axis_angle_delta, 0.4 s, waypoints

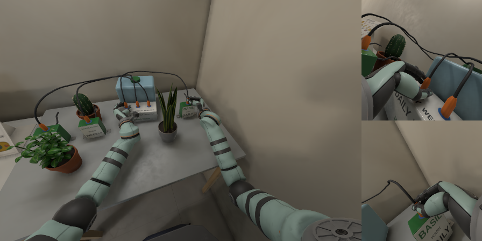R 695 -241 118, 78 59 -23, 62 -78 7, 4, tips 18 31 104, 22 47 107, 5 49 105. L 749 95 88, 92 -36 -16, -38 -90 -21, 23, tips 13 -22 105, 20 -57 106, 6 -57 105. Base. Head -16 34. Camera 194 -25 518, 65 -23 -72, -27 -96 6

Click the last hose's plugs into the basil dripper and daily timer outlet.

right position: 0.1 0.0 -0.3; rotation: -0.05 1.00 -0.01 0.4; gripper: 0.0; thumb: 0.0 3.1 -1.7; index: -0.7 -2.0 -0.9; middle: -0.1 -1.7 -0.9
left position: 0.2 0.0 -0.1; rotation: 0.50 0.87 -0.01 0.1; gripper: 2.1; thumb: 0.0 0.0 0.0; index: 0.0 0.2 0.0; middle: 0.0 0.0 0.0
base: 0.0 0.0 0.0
